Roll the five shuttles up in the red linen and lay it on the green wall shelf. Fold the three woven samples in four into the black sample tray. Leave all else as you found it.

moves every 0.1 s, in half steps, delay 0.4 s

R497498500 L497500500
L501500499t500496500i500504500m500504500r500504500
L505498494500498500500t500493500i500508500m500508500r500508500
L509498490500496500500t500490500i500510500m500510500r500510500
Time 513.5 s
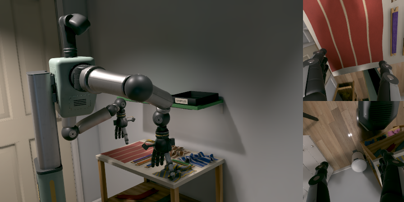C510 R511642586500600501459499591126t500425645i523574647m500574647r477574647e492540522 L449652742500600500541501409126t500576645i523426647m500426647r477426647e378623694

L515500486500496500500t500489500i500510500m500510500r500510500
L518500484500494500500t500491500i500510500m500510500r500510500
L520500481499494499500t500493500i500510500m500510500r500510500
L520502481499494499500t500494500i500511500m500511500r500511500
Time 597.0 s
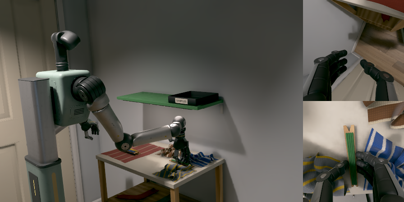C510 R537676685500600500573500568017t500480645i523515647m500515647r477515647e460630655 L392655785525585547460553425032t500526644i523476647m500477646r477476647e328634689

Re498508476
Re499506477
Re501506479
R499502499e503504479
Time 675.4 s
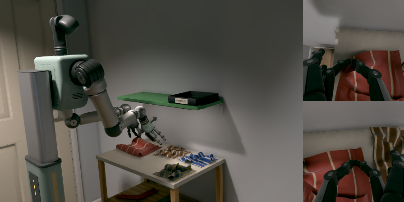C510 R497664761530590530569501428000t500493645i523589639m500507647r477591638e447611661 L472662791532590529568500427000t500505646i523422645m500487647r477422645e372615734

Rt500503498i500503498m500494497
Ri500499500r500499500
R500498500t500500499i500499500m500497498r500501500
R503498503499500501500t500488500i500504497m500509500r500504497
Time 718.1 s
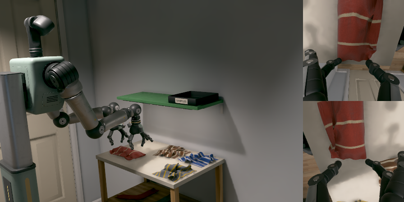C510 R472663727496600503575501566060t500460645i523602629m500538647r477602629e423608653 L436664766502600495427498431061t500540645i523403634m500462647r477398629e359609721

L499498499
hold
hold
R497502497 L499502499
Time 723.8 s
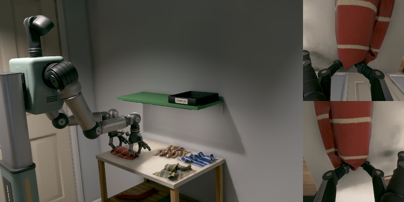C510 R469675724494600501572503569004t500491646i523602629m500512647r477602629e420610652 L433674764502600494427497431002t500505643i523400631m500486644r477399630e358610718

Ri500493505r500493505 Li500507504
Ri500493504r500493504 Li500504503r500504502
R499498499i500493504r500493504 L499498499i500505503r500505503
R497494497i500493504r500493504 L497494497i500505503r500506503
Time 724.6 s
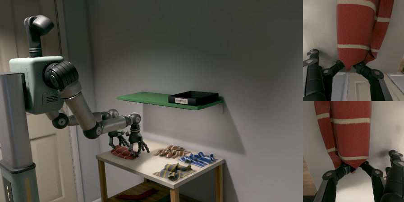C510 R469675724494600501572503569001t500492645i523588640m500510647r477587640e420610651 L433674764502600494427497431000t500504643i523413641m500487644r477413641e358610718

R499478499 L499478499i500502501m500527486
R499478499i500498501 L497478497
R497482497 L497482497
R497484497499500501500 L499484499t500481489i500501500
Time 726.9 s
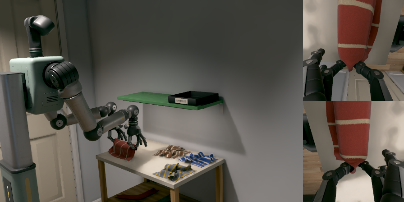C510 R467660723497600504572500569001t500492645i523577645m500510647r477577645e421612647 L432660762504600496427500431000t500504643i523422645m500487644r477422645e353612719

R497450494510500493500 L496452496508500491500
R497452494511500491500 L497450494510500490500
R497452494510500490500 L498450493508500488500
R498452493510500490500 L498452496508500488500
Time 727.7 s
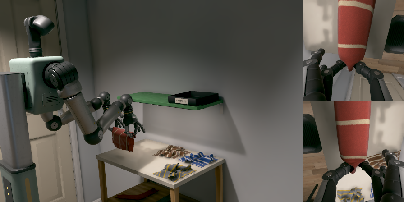C510 R467640722509598517571482568001t500492645i523577645m500510647r477577645e424614638 L431639761518598508429518432000t500504643i523422645m500487644r477422645e346614722

R498452496511498488500 L500452497509502487500e491498519
R500452497511500488500 L501452496511500488500e491498516
R500452497512500490500 L501452496511500488500e492496514
R501452496512500490500 L501452496509500487500
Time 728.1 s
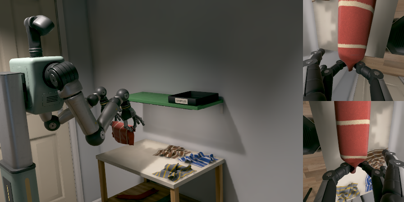C510 R467630721516596525570471566001t500492645i523577645m500510647r477577645e427614635 L432629760526596515430529434000t500504643i523422645m500487644r477422645e343614725

R500454497512500490500 L500452497509500487500
R500454497511498488500 L500452497511500488500
R501452496511498488500 L501452499511500488500m500528485
R501452496512500490500 L501454499509500487500
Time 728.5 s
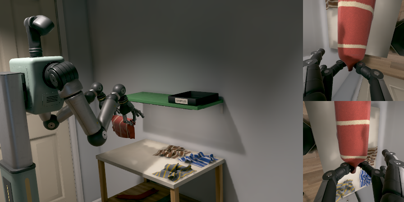C510 R468619721524591533566459563001t500492645i523577645m500510647r477577645e430613631 L433618760535591522433541437000t500504643i523422645m500487644r477422645e340613728

R500452497512500490500 L503452497509502487500
R500454497511500488500 L503452497511502488500
R503452497511500488500 L503452497511500488500
R504450498511498491500 L503452497508500488500
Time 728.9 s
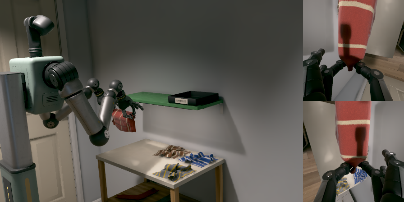C510 R468609720531585541562449559001t500492645i523577645m500510647r477577645e434612629 L433608760543585529438551441000t500504643i523422645m500486644r477422645e338612733

R501452499510498493500 L501452499507502490500
R501452499510498493500 L501450499507502490500
R503450497511498491500 L504450498508502488500
R504450498511500491500 L504450498510500490500
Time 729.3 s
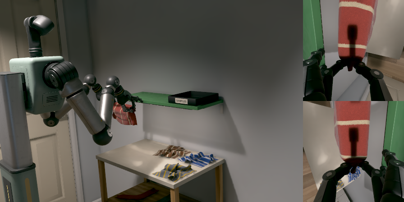C510 R469598720538579548557439555001t500492645i523577645m500510647r477577645e438611628 L434598760551579535442561446000t500504643i523422645m500486644r477422645e338610738

R506452500508500491500 L504452498508500491500
R506454500508498491500 L506454500507502490500
R506454500511498491500 L507456501508502488500
R506456500511498491500 L507456501508502488500
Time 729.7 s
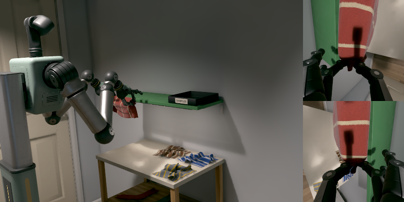C510 R471588720542573555553432550000t500492645i523577645m500510647r477577645e440609629 L436587760557572539447568450000t500503643i523422645m500486644r477422645e340608742

R507456504508500494500 L507456504507502493500
R510456507504500496500e518484530 L512456505504500496500
R516456509e516480539 L516456509
R520456513e510480545 L520456513
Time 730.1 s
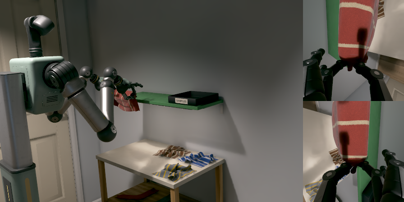C510 R473578721546566560548425546000t500492645i523577645m500511647r477577645e443608631 L437577760563566542452575455000t500503643i523422645m500486645r477422645e343605744

R522454518503500500500e509478549 L523454516500502497500
R522456518e507478548 L523458519
R525462520e504478545 L525462520
R528466523501498499500e502478542 L528466520
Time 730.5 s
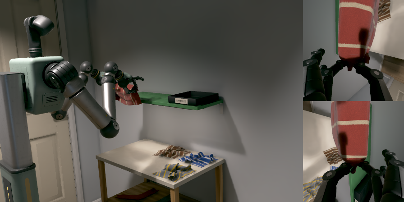C510 R476569724547564561546423545000t500492644i523577645m500511647r477577645e446604638 L441568763564564543453577456000t500503643i523422645m500486645r477422645e351601746

R529474522 L529476522
R529482522500500500500 L528482523500502500500
R529488522496500504500 L529488524497502503500
R529490524493500507500 L533492523493500507500
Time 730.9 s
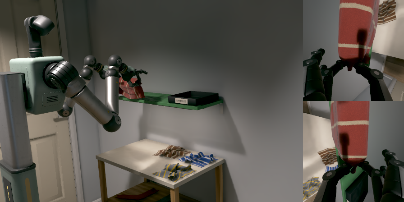C510 R483561729546563562546423544000t500492644i523577645m500511647r477577645e447599648 L447560768565563543453577456000t500503643i523422645m500486645r477422645e361597745

R535490527492500509500 L535492524492498509500
R536492528492500509500 L535492527492500509500
R536494528492500509500 L536494528492500509500
R536494528492500509500 L536494528492500509500
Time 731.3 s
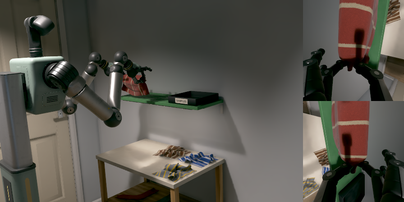C510 R490558734544566561548426546000t500492644i523577645m500511647r477577645e447594656 L455557773563566540451574455000t500503643i523422645m500486645r477422645e369592743

R535494530492500509500 L535494530492500509500
R535496530490502510500 L534496529492500509500
R532500530490502510500 L532502530490500510500
R531504529489500509500 L531506529489500512500
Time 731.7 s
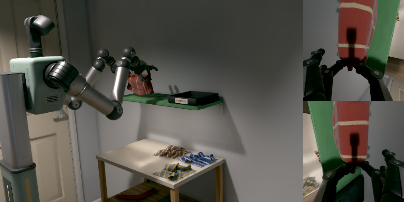C510 R498558741538573556553433551000t500492645i523577645m500511647r477577645e449586665 L463557780558573536446567450000t500503643i523422645m500486645r477422645e378584742

R526510525489500509500 L526508525490500510500
R520510519492500509500 L519510521492500509500
R513506512495500506500 L513508512495500506500
R509502508496500504500 L507504507497500503500
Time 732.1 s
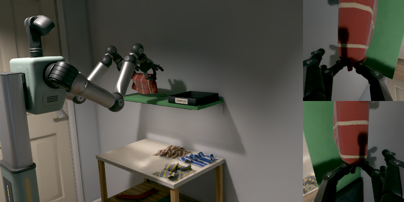C510 R506559748532581550559442556000t500492645i523577645m500511647r477577645e450576672 L471558787551581529440558445000t500503643i523422645m500486644r477422645e385575742

L502500504499500501500
R497498500
hold
hold
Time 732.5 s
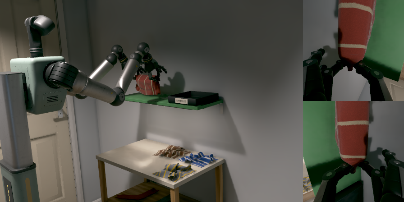C510 R510561751528585545562448559000t500492645i523577645m500510647r477577645e451571675 L475560790547585525437552442000t500503643i523422645m500486644r477422645e389569742

hold
hold
hold
hold
hold
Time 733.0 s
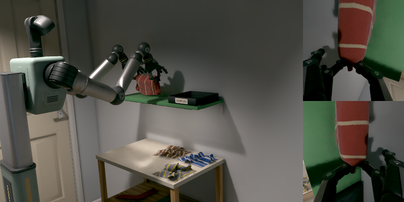C510 R510561752527585545562449559000t500492645i523577645m500510647r477577645e451570675 L475560791547585525437552442000t500503643i523422645m500486644r477422645e389569742

R500500500499500501500 L500500500499500501500
R503502503497500503500 L503502503497500503500
R504506504496500504500 L504506504496500504500
R504508504495500506500 L504508504494500503500
R501510501495500506500 L501510501493500504500
R499512499495500506500 L497512497495500506500
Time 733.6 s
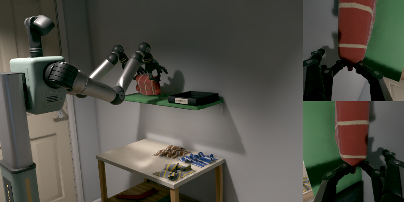C510 R511562752526586544562450560000t500492645i523577645m500510647r477577645e451569676 L476561791545586524436550441000t500503643i523422645m500486644r477422645e389568742

R494514495496500504500 L493512493496500504500
R490514490496500504500 L490514490496500504500
R487514488496502504500 L485514489496500504500
R487514488497502503500 L485514489496500504500
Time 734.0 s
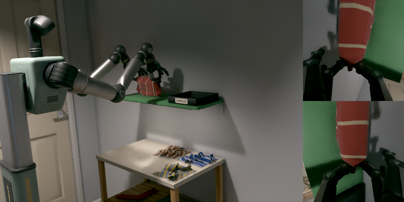C510 R512565753522589540565455562000t500492645i523577645m500510647r477577645e452567677 L476563792542588520435545439000t500503643i523422645m500486644r477422645e391566742

R487514488497500503500 L487514488
R487512488 L487512488
R487510488 L487510488499500501500
R485510486 L485510486
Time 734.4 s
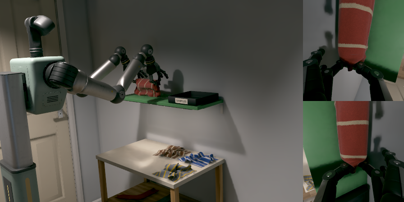C510 R509568751520590538566459563001t500492645i523577645m500510647r477577645e451569676 L474567790539590517433541438000t500504643i523422645m500486644r477422645e390568742

R485512486499500501500 L485512486
R485512486 L485512489
R487510488499500501500 L485512489499500501500
R487512488 L485510489
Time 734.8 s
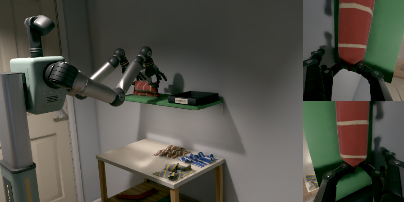C510 R507571748519591537566460563001t500492645i523577645m500510647r477577645e451573674 L472570788538591516433540438000t500504643i523422645m500486644r477422645e388571741

R487512488499500501500 L487512488499500501500
R487512488 L487512488
R487514488499500501500 L485512486499500501500
R487512488 L487512488
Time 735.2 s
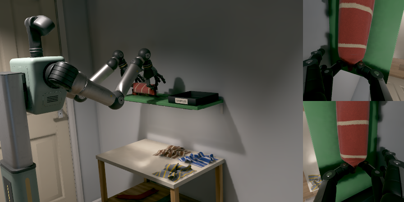C510 R504574746518591536567461564001t500492645i523577645m500510647r477577645e450577672 L469573785538591516432539437000t500504643i523422645m500486644r477422645e386575740

R488512489499500501500 L488512489499500501500
R487514491 L488514489
R488512492499500501500 L490512490499500501500
R493510493 L491510495499500501500
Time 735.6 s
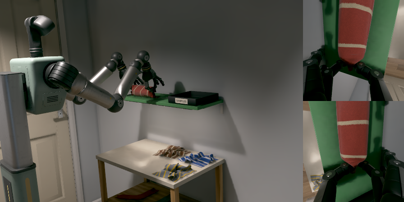C510 R502577744518592536567462564001t500492645i523577645m500510647r477577645e449580670 L467576783537592515432538437000t500504643i523422645m500486644r477422645e384579739

R494508495499500501500 L493508496499500501500
R496504496 L496506496
R497500497
L497498497
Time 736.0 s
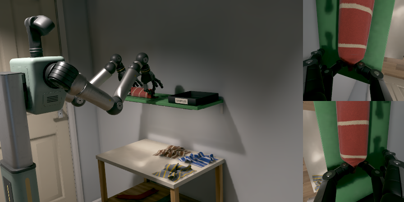C510 R500580742517592535567464564001t500492645i523577645m500510647r477577645e448583669 L465579781536592514432536437000t500504643i523422645m500486644r477422645e383581739

hold
hold
hold
hold
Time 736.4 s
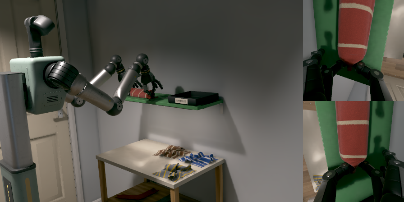C510 R500581742516592534568464564001t500492645i523577645m500510647r477577645e448583668 L465580781535592514432536436000t500504643i523422645m500486644r477422645e382582738

hold
hold
hold
R497500500 L499500499
